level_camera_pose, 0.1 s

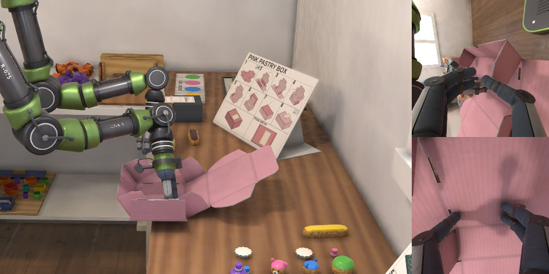R -72 810 1604, 15 99 3, -5 -2 100, 69, tips 0 -44 146, 12 43 146, -12 43 147. L -159 717 1756, -15 52 -84, 10 85 51, 8, tips 0 10 138, 12 -16 142, -12 -16 142. Base. Camera 1690, 1 36 93, 100 -3 0
R482702651515599503495498600069t500500500i500500500m500500500 L460679689485552416510585551008t500500500i500500500m500500500 B500500500

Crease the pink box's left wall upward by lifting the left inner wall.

R482706651515599503495498600078t500497500i500512501 L457681702495553415508585553010t500510507i500497504m500496504
